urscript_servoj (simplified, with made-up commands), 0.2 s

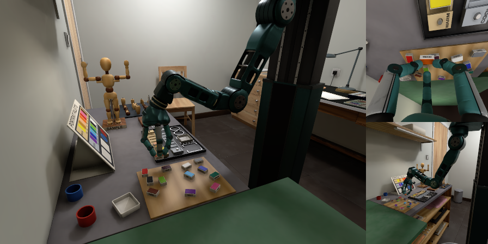R joints 10 20 97 -7 -84 -136, 549 -42 871, 11 33 -94, -68 72 17, 23, tips 0 -20 153, 20 11 153, -15 8 151. Torso joints 685. Base. Camera 795 501 1215, -50 -78 -37, -84 54 -1
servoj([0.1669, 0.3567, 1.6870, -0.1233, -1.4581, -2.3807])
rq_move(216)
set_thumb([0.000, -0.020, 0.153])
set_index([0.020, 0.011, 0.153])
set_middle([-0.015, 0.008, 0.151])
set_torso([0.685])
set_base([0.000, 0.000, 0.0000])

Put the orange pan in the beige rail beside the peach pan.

servoj([0.3097, 0.3442, 1.7055, -0.0255, -1.4519, -2.5445])
rq_move(242)
set_thumb([0.000, -0.015, 0.151])
set_index([0.014, 0.007, 0.150])
set_middle([-0.015, 0.009, 0.151])
set_base([0.000, 0.000, 0.0002])
